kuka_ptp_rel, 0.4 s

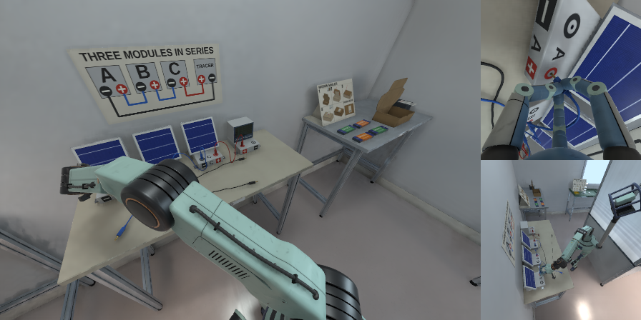R joints -23 46 56 -54 46 76, 745 169 938, 65 -31 -69, 64 -27 72, 1, tips 0 -4 139, 10 2 143, -11 2 143. Torso joints 183. Base. Camera 38 149 1443, 54 -55 -63, -71 -70 0

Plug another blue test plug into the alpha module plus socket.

PTP_REL {A1 -0.09, A2 0.12, A3 0.23, A4 -0.31, A5 -0.14, A6 0.47}
GRIP(18.6)
